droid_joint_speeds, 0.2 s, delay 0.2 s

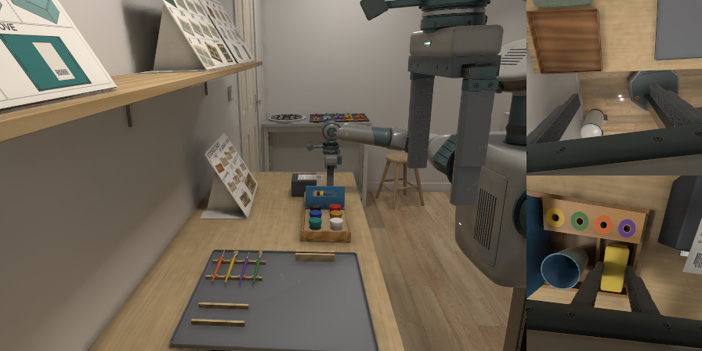R joints 127 103 -119 98 -96 99 4, 361 -713 57, 0 0 -100, -11 -99 0, 41. L joints 164 55 -122 99 134 -115 42, 395 394 477, 0 0 -100, 0 -100 0, 128. Torso joints 605. Base. Camera 594 861 627, 3 -95 -30, -100 -2 -4

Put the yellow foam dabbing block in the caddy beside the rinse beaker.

[0.00, -0.01, 0.00, -0.01, 0.01, 0.00, 0.00, 0.53, 0.00, 0.00, 0.00, 0.00, 0.00, 0.00, 0.00, 0.00, 0.000, 0.000, 0.000, 0.00]
